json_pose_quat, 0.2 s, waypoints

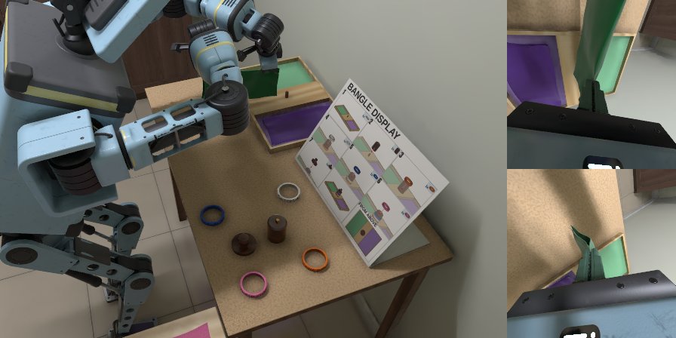R 462 192 184, 15 42 -89, 14 89 44, 2. L 639 161 179, 17 42 -89, 14 88 44, 2. Base. Camera 178 -963 1011, 24 64 -73, 94 -34 1
{"right": {"position": [0.462, 0.192, 0.184], "rotation": [0.060, 0.086, 0.969, 0.224], "gripper": 0.002}, "left": {"position": [0.639, 0.161, 0.179], "rotation": [0.066, 0.089, 0.968, 0.223], "gripper": 0.002}, "base": [0.000, 0.000, 0.000]}

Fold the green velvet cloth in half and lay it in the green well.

{"right": {"position": [0.466, 0.200, 0.186], "rotation": [0.064, 0.087, 0.968, 0.227], "gripper": 0.000}, "left": {"position": [0.643, 0.167, 0.181], "rotation": [0.071, 0.091, 0.965, 0.234], "gripper": 0.000}, "base": [0.001, 0.000, 0.000]}
